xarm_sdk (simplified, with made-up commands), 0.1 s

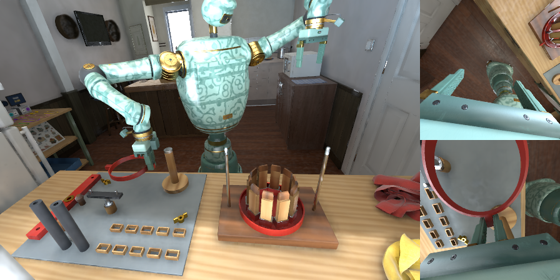R 310 -447 137, 0 -1 -100, -85 52 0, 15. L 398 255 428, 0 0 -100, 0 -100 0, 110. Base. Camera 964 -480 543, -81 36 -47, 45 89 -9
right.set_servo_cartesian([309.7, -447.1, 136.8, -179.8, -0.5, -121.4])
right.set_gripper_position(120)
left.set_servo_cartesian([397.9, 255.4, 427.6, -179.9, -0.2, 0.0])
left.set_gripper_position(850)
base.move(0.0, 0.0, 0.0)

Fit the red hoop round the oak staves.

right.set_servo_cartesian([330.6, -418.9, 194.4, -180.1, -0.9, -114.4])
right.set_gripper_position(0)
left.set_servo_cartesian([398.4, 255.4, 427.3, -180.0, -0.2, 0.0])
base.move(0.1, 0.0, 0.0)
